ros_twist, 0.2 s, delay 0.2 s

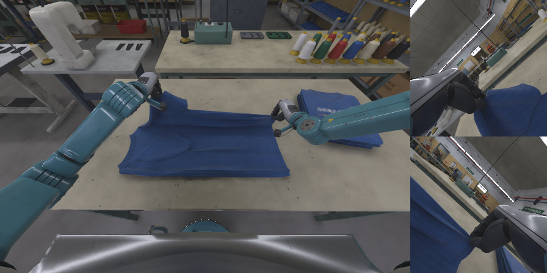R 592 -314 88, 50 0 -87, 87 0 50, 0, tips 15 35 124, 21 47 124, 5 46 124. L 610 186 190, 50 0 -87, -87 1 -50, 0, tips 13 -38 125, 22 -49 125, 2 -50 125. Base. Head 0 54. Camera 149 0 532, 58 0 -81, 0 -100 0

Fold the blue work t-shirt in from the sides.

right_twist: {linear: {x: 0.000, y: 0.000, z: 0.000}, angular: {x: 0.00, y: 0.00, z: 0.00}}
right_gripper: {position: 0.000}
right_thumb: {thumb_x: 0.000, thumb_y: 0.000, thumb_z: 0.000}
right_index: {index_x: 0.000, index_y: 0.000, index_z: 0.000}
right_middle: {middle_x: 0.000, middle_y: 0.000, middle_z: 0.000}
left_twist: {linear: {x: 0.000, y: 0.000, z: 0.000}, angular: {x: 0.00, y: 0.00, z: 0.00}}
left_gripper: {position: 0.000}
left_thumb: {thumb_x: 0.000, thumb_y: 0.000, thumb_z: 0.000}
left_index: {index_x: 0.000, index_y: 0.000, index_z: 0.000}
left_middle: {middle_x: 0.000, middle_y: 0.000, middle_z: 0.000}
cmd_vel: {linear: {x: 0.000, y: 0.000}, angular: {z: 0.00}}
head: {pan: 0.00, tilt: 0.00}
